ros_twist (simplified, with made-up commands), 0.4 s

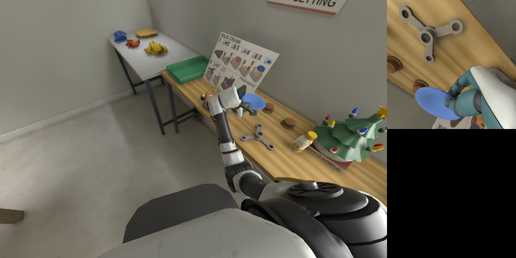R 481 -445 146, 41 -90 -16, -7 15 -99, 0, tips 14 40 124, 18 54 125, 7 53 124, -10 42 57, -22 41 52. Base. Camera 64 -25 615, 59 -16 -79, -27 -96 0

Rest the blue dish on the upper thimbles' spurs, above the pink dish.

twist: {linear: {x: 0.138, y: 0.154, z: 0.101}, angular: {x: -0.01, y: 0.00, z: 0.03}}
gripper: {position: 0.000}
thumb: {thumb_x: -0.004, thumb_y: -0.001, thumb_z: 0.000}
index: {index_x: 0.000, index_y: 0.000, index_z: 0.000}
middle: {middle_x: 0.000, middle_y: 0.000, middle_z: 0.000}
ring: {ring_x: 0.001, ring_y: 0.004, ring_z: -0.004}
little: {little_x: 0.000, little_y: 0.000, little_z: 0.000}
cmd_vel: {linear: {x: 0.000, y: 0.000}, angular: {z: 0.000}}
